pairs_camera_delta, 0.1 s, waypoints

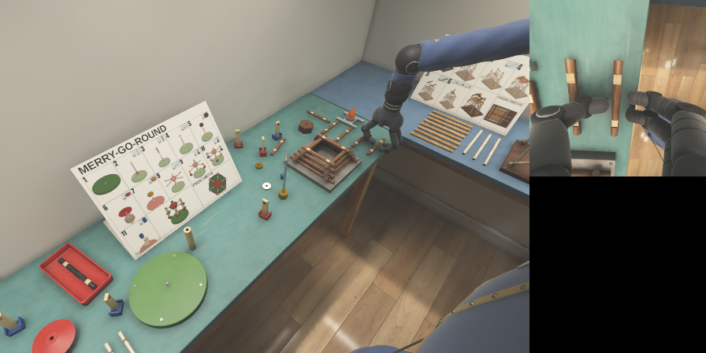R 448 -121 1190, -1 69 72, 72 51 -47, 24, tips 0 -24 158, 15 22 160, -15 23 160. Base. Camera 783, 1 -69 -72

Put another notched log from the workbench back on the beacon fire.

position x=+0 y=+2 z=+2 rotation rx=-0.1 ry=+0.3 rz=+0.3 grip=-3 thumb thumb_x=+0 thumb_y=+1 thumb_z=+0 index index_x=+0 index_y=-2 index_z=+0 middle middle_x=+0 middle_y=-2 middle_z=+0 | base forward=+0 left=-1 turn_left=+0.0
